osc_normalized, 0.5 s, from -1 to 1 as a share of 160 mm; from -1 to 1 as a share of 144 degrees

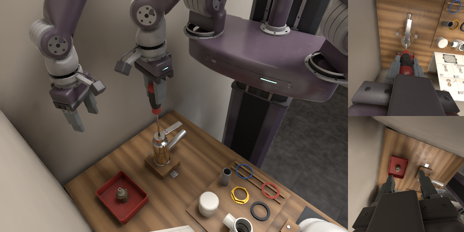R 495 -282 298, 0 0 -100, -94 -35 0, 58. L 345 -158 334, 0 -1 -100, 22 97 -1, 29. Base. Camera 681 169 725, -55 -44 -71, -60 80 -3

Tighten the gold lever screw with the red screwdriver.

[0.000, 0.000, 0.000, 0.000, 0.000, 0.000, -0.24, -0.002, 0.001, 0.084, 0.001, -0.001, -0.005, 1.00, 0.000, 0.000, 0.000]
